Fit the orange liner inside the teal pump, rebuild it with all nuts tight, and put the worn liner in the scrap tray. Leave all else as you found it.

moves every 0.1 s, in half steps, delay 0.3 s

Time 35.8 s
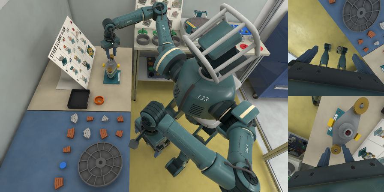C552 R462690476500600500419500442038e532623499 L518665317501600500439501579110e578628277

R500500500500492500500
R500500500500450500500
R500500500500404500500
R500500500500384500500e500532514
R500498500500382500500
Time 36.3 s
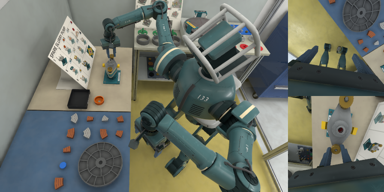C552 R462690476500600500411500454029e532620498 L518665317501600500439501579110e578628277

R500498500498380499500
R500498500498380499500
R500498500498380499500e499526509
R500496500498380499500
R500496500498382499500
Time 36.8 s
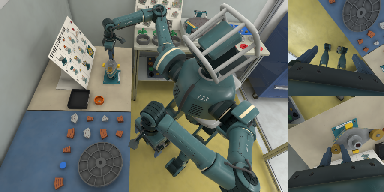C552 R462690476500600500499500400029e532627501 L518665317501600500439501579110e578628277

R500496500498380499500e496524507
R500496500498380499500
R500496500498380499500
R500494500498380499500
R500494500498380499500e495520504
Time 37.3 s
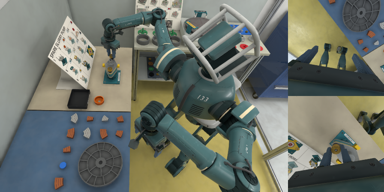C552 R462690476500600501590500456029e532633503 L517665317501600500439501579110e578628277

R500494500498380499500
R500494500498380499500
R500494500501380498500
R497492501500380500500e493520503
R497492501500380500500
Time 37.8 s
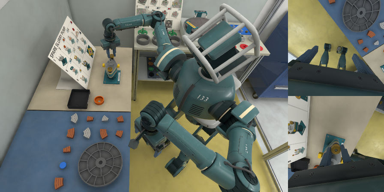C552 R462690476500600500578500562029e532638504 L517665317501600500439501579110e578628277

R500494500500388500500
R500500500500428500500
hold
hold
hold
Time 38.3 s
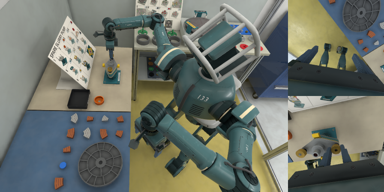C552 R462689476500600500485500599029e531641505 L518665317501600500439501579110e578628277

R500482500
R500468500500502500500
R496472502500516500500
R492486504501536498500
R482496512501570498500e489498498
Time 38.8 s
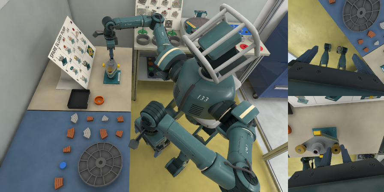C552 R462686476500600500481500598029e531641505 L518665317501600500439501579110e578628277

R472500520502600501500e483498496
R459500528502612501500e476496493
R449504536502614501500e468496491
R443528539502616501500e462504489
R442558540501616503500
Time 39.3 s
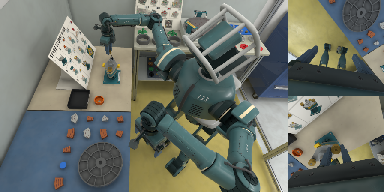C552 R457683479500600500540500592029e528640504 L518665317501600500439501579110e578628277

R444592540501616503500
R447612539502616501500
R457614532502616501500
R468602522502610501500
R483578515501578503500
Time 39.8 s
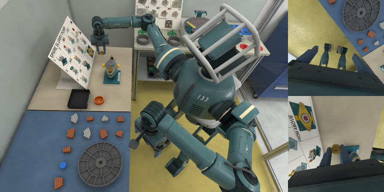C552 R442698490500600500600500507029e518641501 L518665317501600500439501579110e578628277

R493562507502546501500
R499542502500522500500
R500526500
R500510500
hold
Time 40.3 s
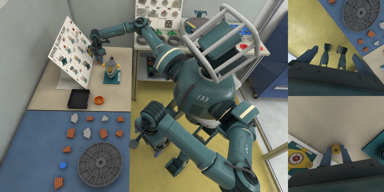C552 R436721495500600500579500438029e508646497 L518665317501600500439501579110e578628277

hold
R500510500500498500512
hold
hold
hold
R498496499
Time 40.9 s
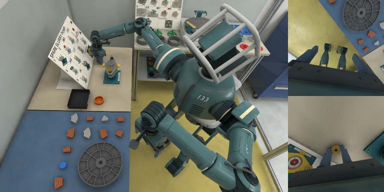C552 R436722495500600500578500437029e508646497 L518665317501600500439501579110e578628277

R498478499
R501446498500508500500e512500508
R503412495500520500500e521490509
R509392482500546500500e519484508
R519386465501578498500
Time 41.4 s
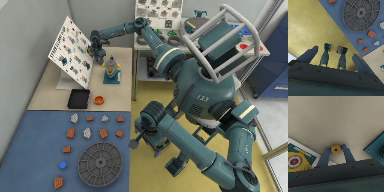C552 R436721495500600500578500438041e508646497 L517665317501600500439501579110e578628277

R527388448500598500500
R537398438500604500500
R542422430500604500500
R544456423501606498500e517468499
R543484421501608498500e516468498
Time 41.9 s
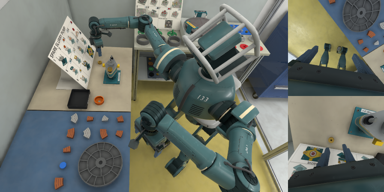C552 R440693488500600500535500406041e514642499 L518665317501600500439501579110e578628277

R543498421498608499500e511476498
R545500422498608499500e510484499
R544500423500606500500e502486497
R543502425500608500500e496488495
R539504430498608499500
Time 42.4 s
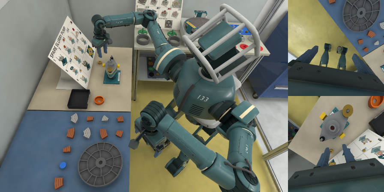C552 R451682467500600500441500419041e518634499 L518665317501600500439501579110e578628277

R532508445498600499500
R522518464500584500500
R512520479500560500500
R504512491498530499500
hold
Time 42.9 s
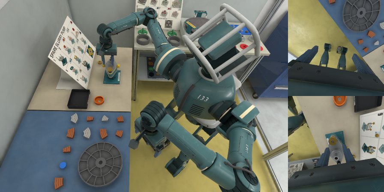C552 R462683449500600501400500504041e518630498 L518665317501600500439501579110e578628277

R500500500
hold
R500506500500508500500
R499520497500528500500
R499528497500534500500
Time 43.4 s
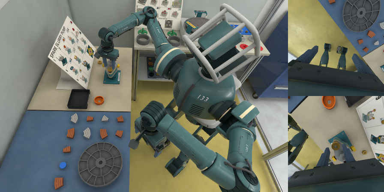C552 R463685446500600500405500531041e517629497 L518665317501600500439501579110e578628277

R501524498
R500514500500504500460
hold
hold
hold
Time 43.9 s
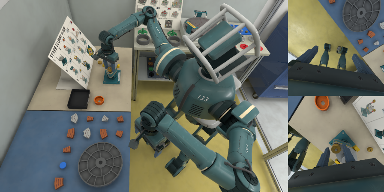C552 R463690445500600500412500547041e517628497 L518665317501600500439501579110e578628277

R500500500500478500500
R500500500500432500500e498516506
R500500500500396500500
R500500500500384500500
R500500500498382499500
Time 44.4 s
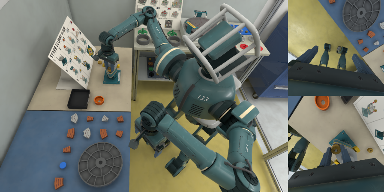C552 R463691446500600500409500542029e517629497 L518665317501600500439501579110e578628277

R500500500498382499500e498520506
R500500500498382499500
R500500500498382499500
R498500499498382499500
R498500499500382500500
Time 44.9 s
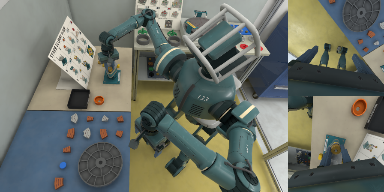C552 R463691446500600500418500442029e516634498 L518665317501600500439501579110e578628277

R498500499500382500500e498514503
R498500499498382499500
R498500499498382499500
R498498499498380499500
R498498499497382501500e499512502
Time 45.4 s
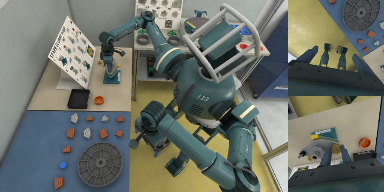C552 R463691446500600501516501401029e515637499 L518665317501600500439501579110e578628277

R499498497498384499500
R499498497498382499500
R499498497498382499500
R499498497498382499500e497510501
R499498497499382497500
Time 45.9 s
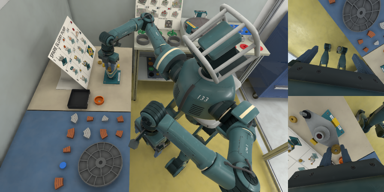C552 R463691446500600501595500469029e515640499 L518665317501600500439501579110e578628277

R499498497499380497500
R499498497499382497500
R499498497499382497500e494514501
R499498497499382497500
R499498497499382497500
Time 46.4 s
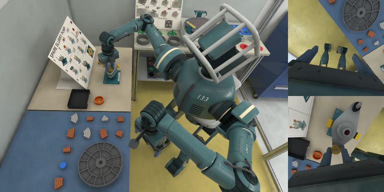C552 R463691446499600501570500571029e515641500 L518665317501600500439501579110e578628277

R499498497500382500500
R498498499500404500500
R498498499500450500500
hold
hold
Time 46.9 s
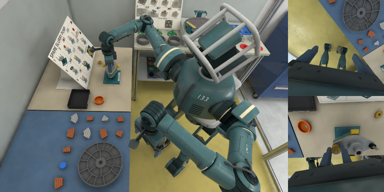C552 R463691446500600500467500595029e514643500 L518665317501600500439501579110e578628277

R500498500500500500510
R500498500500508500509
R500498500500552500500
R501500503500596500500e503502502
R499500502500616500500
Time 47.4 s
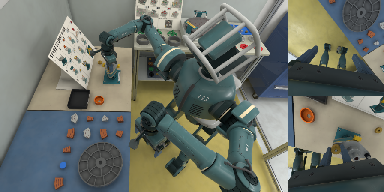C552 R463691446500600500447500585029e514643500 L518665317501600500439501579110e578628277

R500500500500618500500
R501502498500620500500
R500500500502620501500
R500500500500622500500
R500500500500620500500e501494498
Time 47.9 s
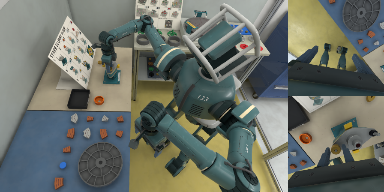C552 R463690446500600500526500597038e514643500 L518665317501600500439501579110e578628277

R500500500500618500500
R500500500502620501500
R500500500502620501500e502496501
R500500500500620500500
R500500500499618502500
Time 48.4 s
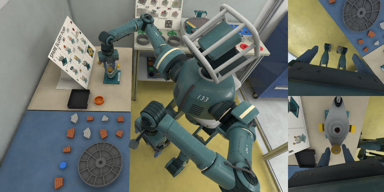C552 R463691446501600500598499519038e515640499 L518665317501600500439501579110e578628277

R500500500502620501500
R503500499500620500500
R500500500500620500500e503492499
R500500500500618500500
R500500500502620501500
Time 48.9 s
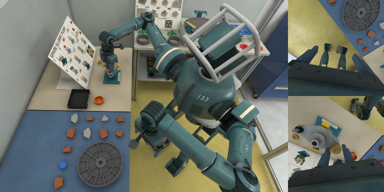C552 R463690446500600500559500419038e515638499 L518665317501600500439501579110e578628277

R500500500502620501500
R500500500500618500500e502488497
R500500500500620500500
R500500500500612500462
R500500500500570500500
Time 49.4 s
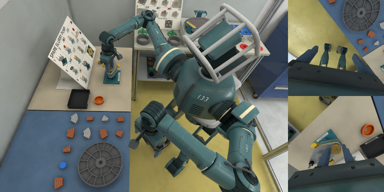C552 R463690446500600500453500412038e516634499 L518665317501600500439501579110e578628277

R500500500500526500500
hold
hold
hold
hold
